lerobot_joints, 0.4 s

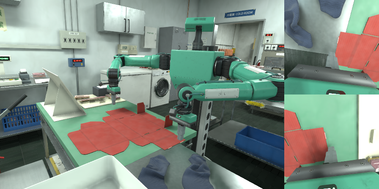R joints 88 66 -98 111 -95 80 -126, 526 -364 48, 0 1 -100, -16 -99 -1, 0. L joints 83 42 -90 94 84 -85 43, 623 223 49, 0 0 -100, -16 -99 0, 0. Torso joints 621. Base. Camera 1260 537 427, -73 -63 -26, -66 75 4
{"right_j1.pos": 87.6, "right_j2.pos": 66.3, "right_j3.pos": -98.4, "right_j4.pos": 110.8, "right_j5.pos": -94.7, "right_j6.pos": 79.9, "right_j7.pos": -125.6, "right_grip.pos": 0, "left_j1.pos": 82.9, "left_j2.pos": 42.2, "left_j3.pos": -90.5, "left_j4.pos": 94.2, "left_j5.pos": 84.4, "left_j6.pos": -84.9, "left_j7.pos": 43.0, "left_grip.pos": 0, "t1.pos": 621.4, "forward.pos": 0.0, "left.pos": 0.0, "turn_left.pos": 0.0}

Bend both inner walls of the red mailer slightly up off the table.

{"right_j1.pos": 86.9, "right_j2.pos": 66.0, "right_j3.pos": -98.6, "right_j4.pos": 110.6, "right_j5.pos": -95.4, "right_j6.pos": 79.2, "right_j7.pos": -125.4, "right_grip.pos": 0, "left_j1.pos": 82.4, "left_j2.pos": 41.9, "left_j3.pos": -90.7, "left_j4.pos": 93.9, "left_j5.pos": 83.8, "left_j6.pos": -84.4, "left_j7.pos": 43.1, "left_grip.pos": 0, "t1.pos": 621.2, "forward.pos": -0.1, "left.pos": 0.1, "turn_left.pos": 0.0}
